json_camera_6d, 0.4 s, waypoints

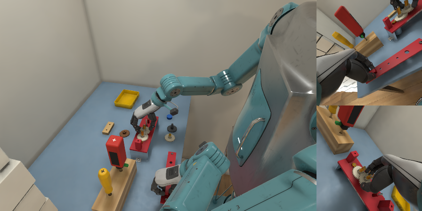R -57 94 786, -1 77 64, -100 5 -8, 33, tips 15 23 124, 24 71 126, 6 70 125. L 28 272 604, 0 78 63, 100 4 -6, 7, tips 15 -36 125, 25 -57 125, 6 -59 124. Base. Camera 657, 0 -77 -63
{"right": {"position": [-0.057, 0.094, 0.786], "rotation": [0.094, 0.638, -0.765, -0.996, 0.053, -0.078], "gripper": 0.033, "thumb": [0.015, 0.023, 0.124], "index": [0.024, 0.071, 0.126], "middle": [0.006, 0.070, 0.125]}, "left": {"position": [0.028, 0.272, 0.604], "rotation": [0.070, -0.630, 0.773, 0.998, 0.042, -0.057], "gripper": 0.007, "thumb": [0.015, -0.036, 0.125], "index": [0.025, -0.057, 0.125], "middle": [0.006, -0.059, 0.124]}, "base": [0.000, 0.000, 0.000]}

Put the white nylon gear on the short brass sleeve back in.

{"right": {"position": [-0.052, 0.056, 0.755], "rotation": [0.094, 0.638, -0.765, -0.996, 0.052, -0.079], "gripper": 0.032, "thumb": [0.015, 0.023, 0.124], "index": [0.024, 0.070, 0.126], "middle": [0.006, 0.070, 0.125]}, "left": {"position": [0.028, 0.272, 0.604], "rotation": [0.070, -0.631, 0.773, 0.998, 0.042, -0.057], "gripper": 0.000, "thumb": [0.018, -0.049, 0.121], "index": [0.022, -0.048, 0.122], "middle": [0.006, -0.055, 0.123]}, "base": [0.000, 0.000, -0.001]}
